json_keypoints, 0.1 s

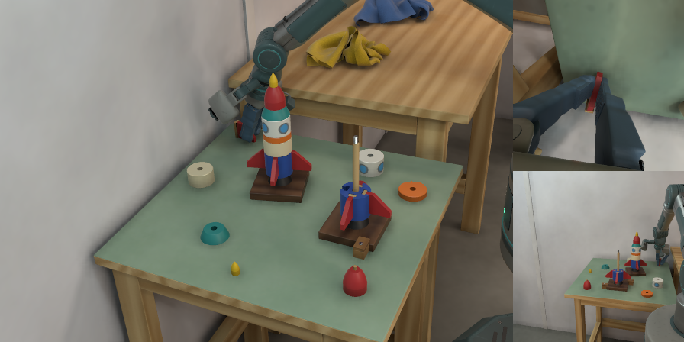R 768 26 19, 34 -8 -94, 22 97 -1, 8. Base. Camera 151 1320 823, 36 -77 -54, -92 -38 -7
{"arm": {"points": [726.6, 36.5, 131.8, 764.6, 12.9, 19.6, 770.7, 39.8, 19.4]}, "base": [0.0, 0.0, 0.000]}

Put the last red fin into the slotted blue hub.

{"arm": {"points": [719.3, 35.5, 171.5, 759.4, 17.8, 59.4, 763.0, 37.5, 59.3]}, "base": [0.1, -0.1, 0.000]}
